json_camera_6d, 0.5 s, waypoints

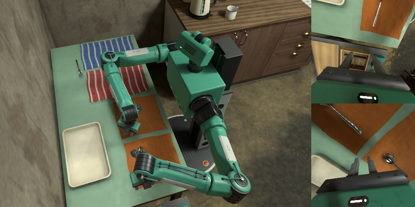R -152 168 1440, -11 57 81, 92 36 -13, 26. L -47 348 1107, -3 59 81, 95 -24 20, 60. Base. Camera 2139, 2 -60 -80
{"right": {"position": [-0.152, 0.168, 1.440], "rotation": [0.369, -0.735, 0.569, 0.923, 0.362, -0.130], "gripper": 0.026}, "left": {"position": [-0.047, 0.348, 1.107], "rotation": [-0.313, -0.774, 0.551, 0.949, -0.239, 0.204], "gripper": 0.060}, "base": [0.000, 0.000, 0.000]}

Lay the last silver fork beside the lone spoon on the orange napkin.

{"right": {"position": [-0.255, 0.045, 1.531], "rotation": [0.807, -0.461, 0.370, 0.587, 0.697, -0.412], "gripper": 0.026}, "left": {"position": [-0.046, 0.349, 1.107], "rotation": [-0.313, -0.774, 0.551, 0.949, -0.239, 0.204], "gripper": 0.060}, "base": [0.000, 0.000, 0.000]}
